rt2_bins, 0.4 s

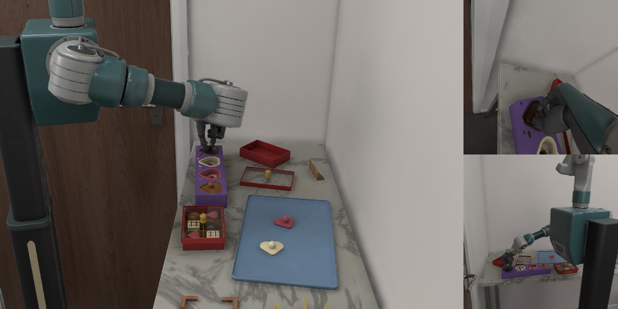R 437 242 62, 1 -2 -100, 83 56 -1, 4, tips 15 33 125, 15 61 126, 7 44 66, -9 41 59, -21 41 53. Base. Camera 97 -1210 716, 25 87 -42, 96 -27 1

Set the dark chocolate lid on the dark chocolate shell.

0 128 128 127 128 128 128 228 128 122 128 127 134 128 128 128 128 128 128 128 128 128 128 128 128 128
